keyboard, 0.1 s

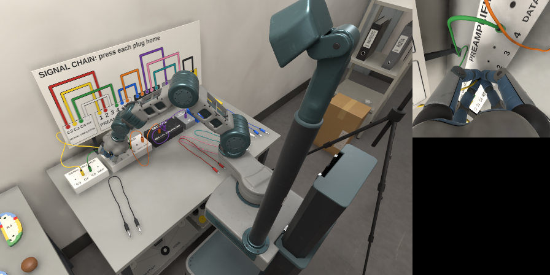R -375 884 778, -38 91 18, 27 30 -91, 5, tips 0 -13 157, 10 0 158, 0 10 159, -16 0 158. Base. Camera 965, 4 70 72, 100 -6 0

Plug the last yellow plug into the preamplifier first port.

> r2 z12 thumb 0 -5 1 index 7 0 1 middle 0 8 1 ring -5 0 1
